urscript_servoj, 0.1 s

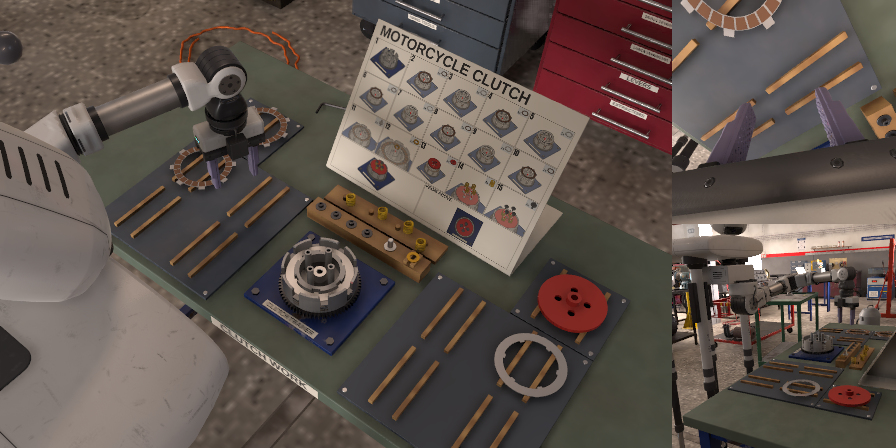R joints -84 100 81 106 78 96 91, 652 237 87, -1 0 -100, 91 -41 -1, 60. Torso joints 573. Base. Camera 34 -474 1026, 51 40 -76, 62 -79 0
servoj([-1.4645, 1.7470, 1.4128, 1.8485, 1.3537, 1.6786, 1.5819])
rq_move(115)
set_torso([0.573])
set_base([0.000, 0.000, 0.0000])

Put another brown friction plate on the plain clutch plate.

servoj([-1.4657, 1.7375, 1.4559, 1.7044, 1.3938, 1.6719, 1.5866])
